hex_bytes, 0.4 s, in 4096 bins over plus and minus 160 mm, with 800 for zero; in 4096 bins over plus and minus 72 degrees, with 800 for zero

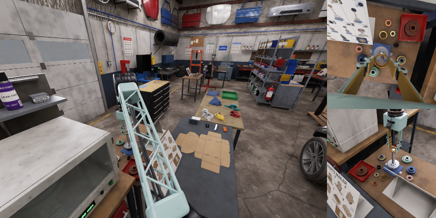R -373 744 1033, 0 100 -2, -40 -1 -92, 56. Camera 989, 0 43 90, 100 0 0

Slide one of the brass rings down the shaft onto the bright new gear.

7FF7FCC72800800800C19
